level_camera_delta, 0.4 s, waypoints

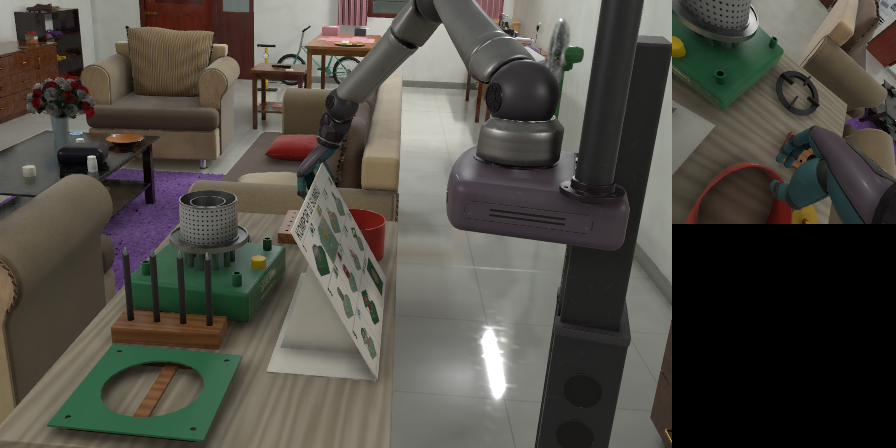R -18 534 1608, 32 94 -5, -93 33 16, 25, tips 15 27 125, 23 66 125, 6 67 125, -10 40 66, -22 39 59. Base. Camera 666, 1 35 94, 100 -3 0

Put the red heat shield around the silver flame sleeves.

R504524504500498500499t500500500i500499500m500500500r500500500l500500501
